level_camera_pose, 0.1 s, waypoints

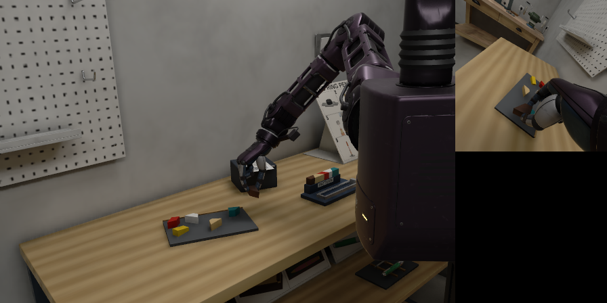R 42 388 980, -1 99 -16, -94 -6 -32, 6, tips 13 26 104, 13 53 105, 6 38 53, -8 35 48, -18 34 43. Base. Camera 481, -2 28 96, 100 5 0
R510597495499599484406494468006t500500500i500500500m500500500r500500500l500500500 B500500500

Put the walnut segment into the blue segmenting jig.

R519593499492599514420502440000t501510497i502490497r499501499
